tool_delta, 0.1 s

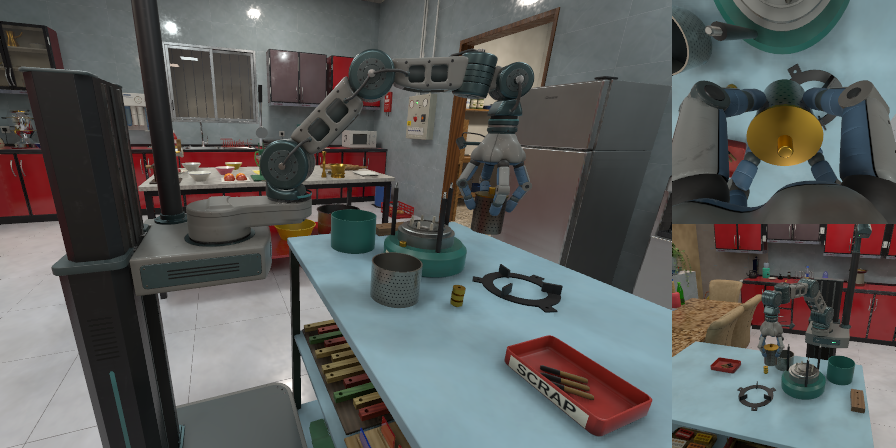R 363 163 721, 0 100 0, 99 0 -17, 61, tips 0 -39 157, 41 0 157, 0 41 157, -39 0 157. Base. Camera 374, 1 29 96, 100 -2 0

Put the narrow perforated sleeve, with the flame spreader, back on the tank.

R542473476500500500486t500511497i481500494m500482494r519500494 B500500500
